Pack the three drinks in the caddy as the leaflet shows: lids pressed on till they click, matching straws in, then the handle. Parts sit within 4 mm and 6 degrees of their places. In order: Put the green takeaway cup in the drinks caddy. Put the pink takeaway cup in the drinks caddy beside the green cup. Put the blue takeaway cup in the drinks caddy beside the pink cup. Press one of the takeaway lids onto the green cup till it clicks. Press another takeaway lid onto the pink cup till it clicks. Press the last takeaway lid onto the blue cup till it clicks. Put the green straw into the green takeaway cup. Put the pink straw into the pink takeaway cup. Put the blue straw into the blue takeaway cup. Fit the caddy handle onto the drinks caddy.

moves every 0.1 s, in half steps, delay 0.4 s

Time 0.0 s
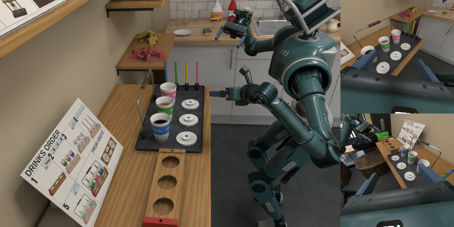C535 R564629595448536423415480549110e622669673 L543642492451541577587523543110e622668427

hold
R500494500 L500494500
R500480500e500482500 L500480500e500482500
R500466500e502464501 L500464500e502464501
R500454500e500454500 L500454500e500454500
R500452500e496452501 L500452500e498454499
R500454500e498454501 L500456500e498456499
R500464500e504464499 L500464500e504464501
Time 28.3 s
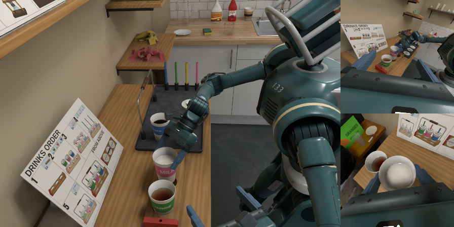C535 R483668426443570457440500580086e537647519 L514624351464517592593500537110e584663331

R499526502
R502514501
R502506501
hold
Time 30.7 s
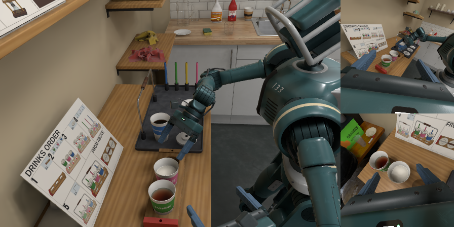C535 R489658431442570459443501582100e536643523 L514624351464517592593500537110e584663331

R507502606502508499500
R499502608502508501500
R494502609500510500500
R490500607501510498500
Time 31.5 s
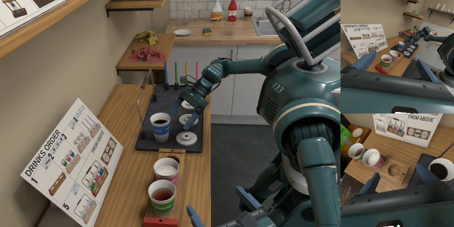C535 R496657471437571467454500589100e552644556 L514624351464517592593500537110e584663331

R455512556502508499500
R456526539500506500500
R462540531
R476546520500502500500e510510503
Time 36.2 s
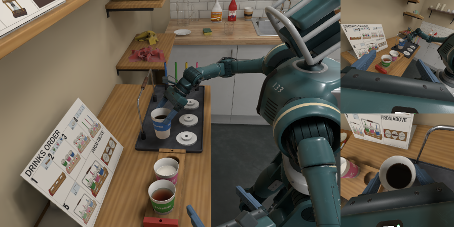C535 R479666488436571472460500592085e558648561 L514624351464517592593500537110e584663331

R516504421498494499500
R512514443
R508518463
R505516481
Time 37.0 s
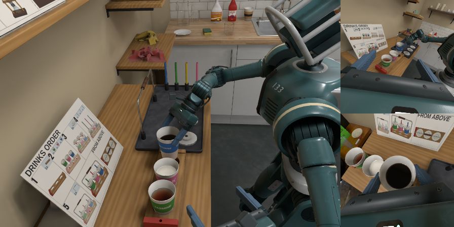C535 R486665453438571466453500588085e544649539 L514624351464517592593500537110e584663331

hold
hold
R500508500
R499518502
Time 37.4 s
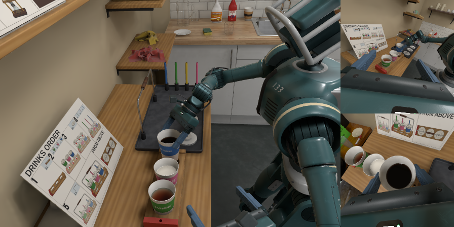C535 R486667452438571466453501588085e544650539 L514624351464517592593500537110e584663331

R499530502
R502538501
R502542501502500501500
R500536500
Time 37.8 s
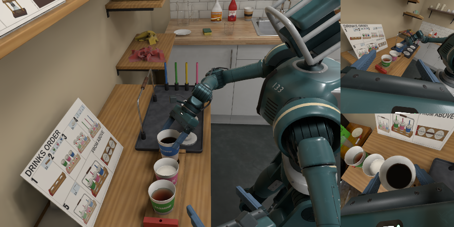C535 R486668452438571466452501588085e544651539 L514624351464517592593500537110e584663331

R501524498
R502514501
R502506501
hold
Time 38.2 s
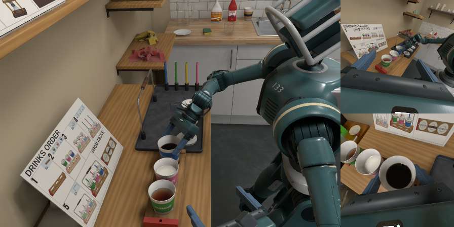C535 R486677453438571467453500588085e547655539 L514624351464517592593500537110e584663331

hold
R500502500500500500515
hold
hold
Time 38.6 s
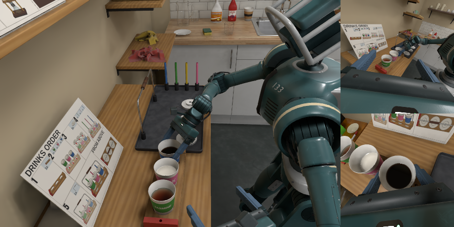C535 R486680453438571467453500588085e547656539 L514624351464517592593500537110e584663331

hold
hold
hold
R500490500
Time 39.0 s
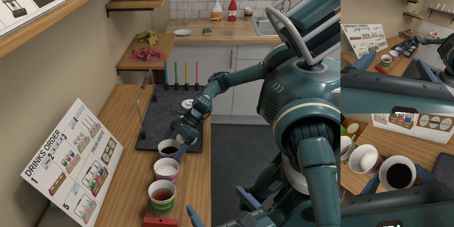C535 R486680452438571467453500588100e547656539 L514624351464517592593500537110e584663331

R500478500
R502458499
R506442500501500498500
R513432499
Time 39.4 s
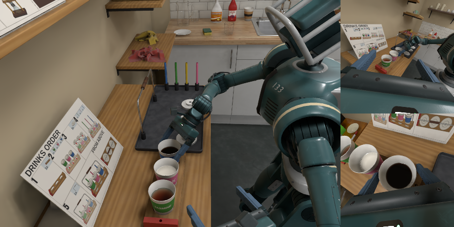C535 R486680452438571467453500588100e547656539 L514624351464517592593500537110e584663331

R520434502502498499500
R532450503
R544472506
R551496517501500498500e510496524
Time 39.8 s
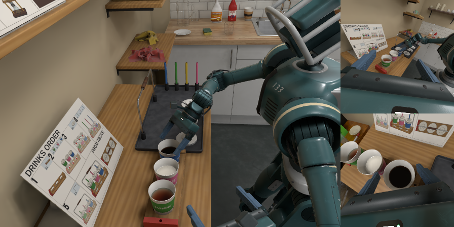C535 R487669452439572467453500588100e544651538 L514624351464517592593500537110e584663331

R556516530501498496500
R557534547
R555544561501498498500
R548548572501498496500
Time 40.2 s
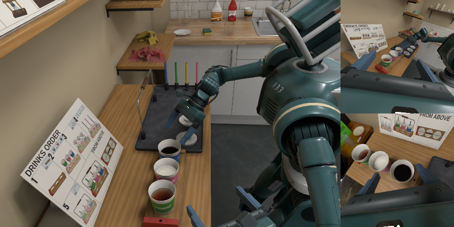C535 R494660453439572467452499588100e543648539 L514624351464517592593500537110e584663331

R542552578
R534552585501498496500
R524548584
R509544579502498499500
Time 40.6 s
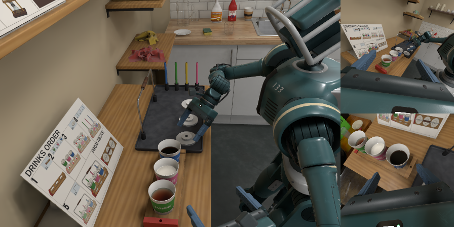C535 R507668465441573466450500587100e556652555 L514624351464517592593500537110e584663331

R495540576502498499500
R481538567501498498500
R472538556501498498500e533480522
R473538542
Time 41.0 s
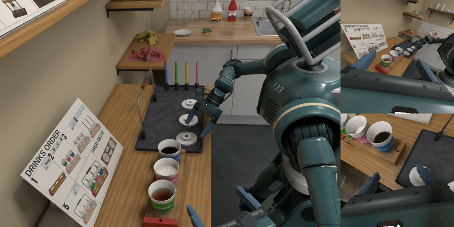C535 R514679483443575466449500586100e576652571 L515624351464517592593500537110e584663331

R480536528
R490530514501500498500
R495518505
hold
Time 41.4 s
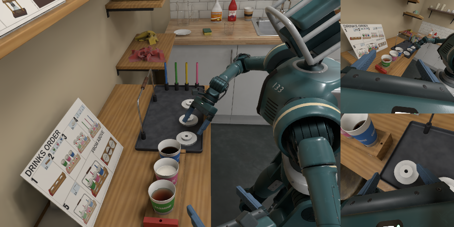C535 R510686496444576466448500585100e584649576 L515624351464517592593500537110e584663331

hold
hold
hold
R500500500
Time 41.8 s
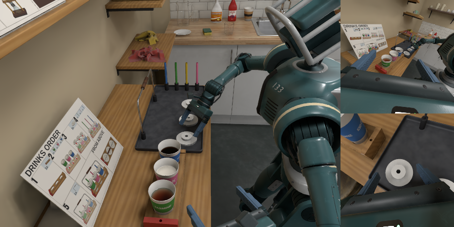C535 R507693500445576466448500585100e585649576 L514624351464517592593500537110e584663331

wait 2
R497510497500500500464
R491520493
R488530492
R489534495
R493526496
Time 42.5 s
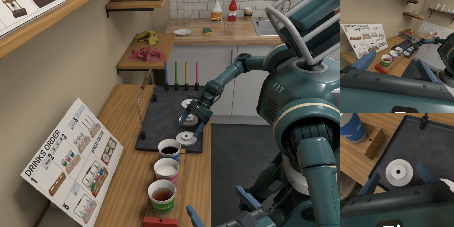C535 R507693500445576466448500585100e585649576 L514624351464517592593500537110e584663331

R498516499
R500508500
hold
hold
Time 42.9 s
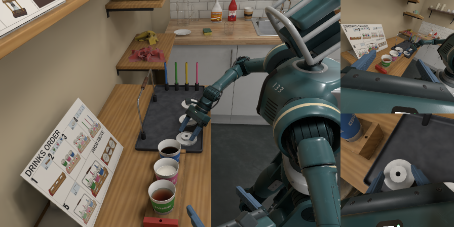C535 R505700498445576466448500585065e583653574 L514624351464517592593500537110e584663331

R500500500500500500471
hold
hold
hold
hold
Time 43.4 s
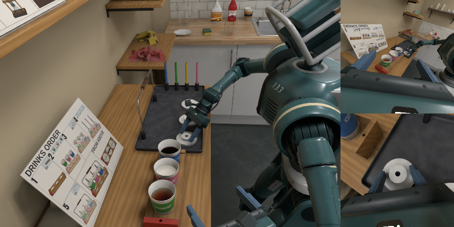C535 R505701498445576466448500585064e584654574 L514624351464517592593500537110e584663331

hold
hold
hold
R500490500
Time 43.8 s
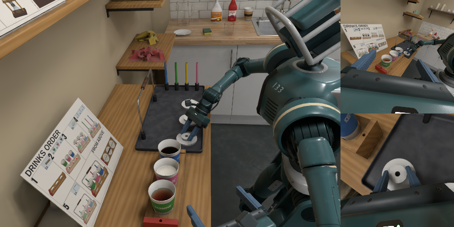C535 R505701498445576466448500585046e584654574 L514624351464517592593500537110e584663331

R500478500
R500458500
R501440498500498500500
R498426493500496500500
R497422489500496500500e476466504
R495424480500494500500
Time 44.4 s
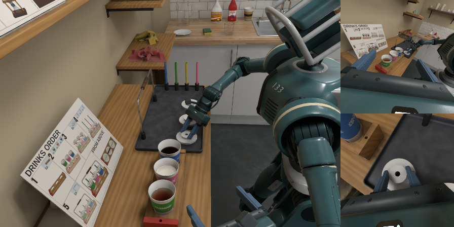C535 R505698498445576466448500585046e583653574 L514624351464517592593500537110e584663331

R494428471500492500500
R490436462500494500500
R488444455500494500500
R486452448500492500500
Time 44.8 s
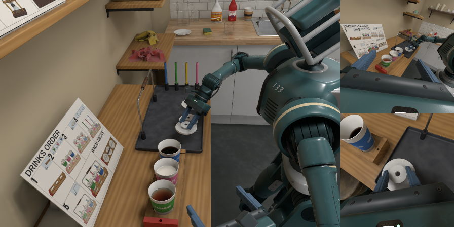C535 R504681496445576465446500584046e580647575 L514624351464517592593500537110e584663331

R484460439500492500500
R482470431500494500500
R483480422500494500500
R479486413500492500500e434492438
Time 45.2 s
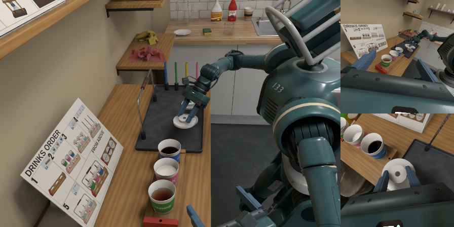C535 R502668487448576462441500581046e570643572 L514624351464517592593500537110e584663331

R477492406499490502500
R475494399499490502500
R474496395500490500500
R474498395500490500500
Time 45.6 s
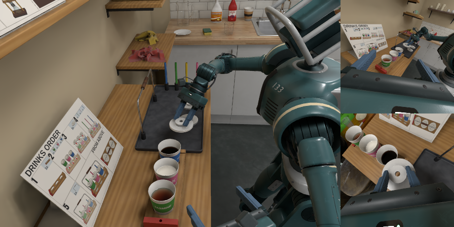C535 R498662471450576459437500578046e556642561 L514624351464517592593500537110e584663331

R474498395499490502500
R474498395498490501500
R474500395498490499500
R474502395500490500500
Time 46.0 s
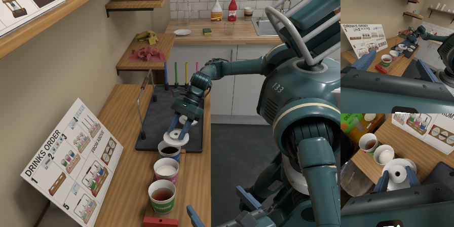C535 R492661446454577455431500572046e540640538 L514624351464517592593500537110e584663331

R474502395499492502500
R476508402499492502500
R478514410499494502500
R482520432498496501500
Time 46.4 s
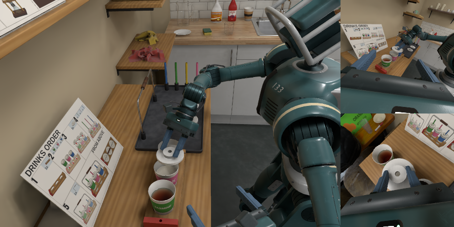C535 R487661425457577452426501567046e535639523 L514624351464517592593500537110e584663331

R486524454
R492520477
R497514489
hold
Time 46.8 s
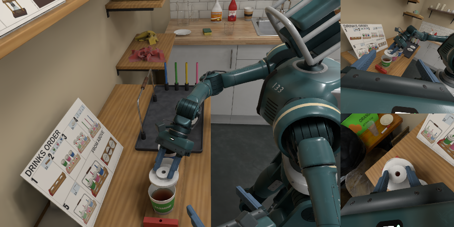C535 R482664403460577450422500563046e534636498 L514624351464517592593500537110e584663331

hold
hold
hold
hold
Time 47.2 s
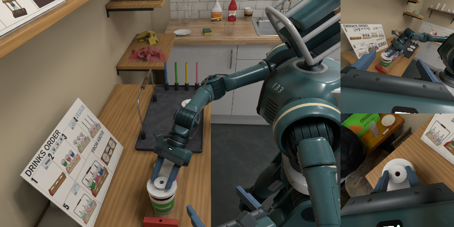C535 R480667400459576449422500563046e534637495 L514624351464517592593500537110e584663331

R498506499
R498512501
R500518500
R500518500
R500518500
R498516501
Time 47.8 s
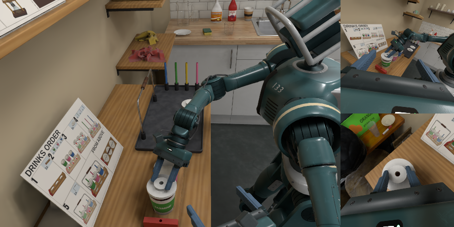C535 R480668400459576449422500563046e534638495 L514624351464517592593500537110e584663331

R497514503502500499500
R495514505504500499500
R492520506504502499500
R491526508507502498500
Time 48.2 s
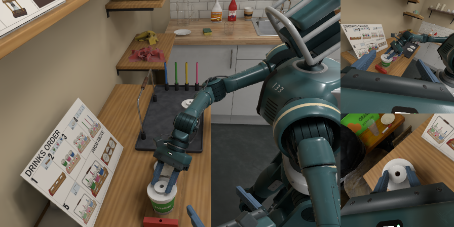C535 R480672400459576449422500563046e535639495 L514624351464517592593500537110e584663331

hold
R491526508
hold
hold
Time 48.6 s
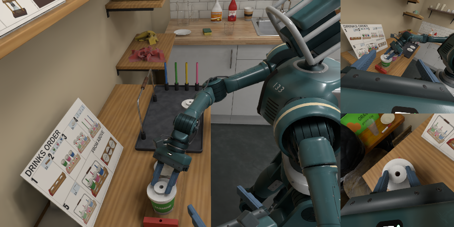C535 R480672400460576449422500563046e535639494 L515624351464517592593500537110e584663331

R494516507502502499518
R497510503
R498502501500500500500
R503496497
